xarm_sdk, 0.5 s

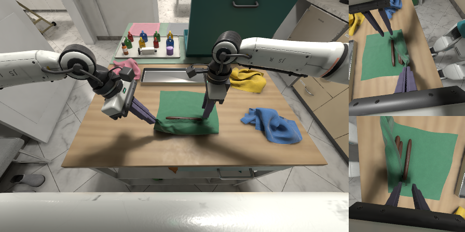R 467 -130 884, 1 0 -100, 100 -6 1, 36. L 399 83 919, 0 -47 -88, -100 6 -3, 2. Base. Head 0 55. Camera 142 0 1310, 57 0 -82, 0 -100 0
right.set_servo_cartesian([467.2, -129.9, 883.8, 179.7, -0.2, 86.3])
right.set_gripper_position(236)
left.set_servo_cartesian([398.9, 83.3, 919.3, -178.0, -28.2, -94.4])
left.set_gripper_position(12)
base.move(0.0, 0.0, 0.0)
head.move(-0.1, 55.1)

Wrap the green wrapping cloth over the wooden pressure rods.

right.set_servo_cartesian([470.4, -164.9, 883.9, 180.2, -0.1, 86.3])
left.set_gripper_position(35)
base.move(-0.1, 0.0, 0.0)
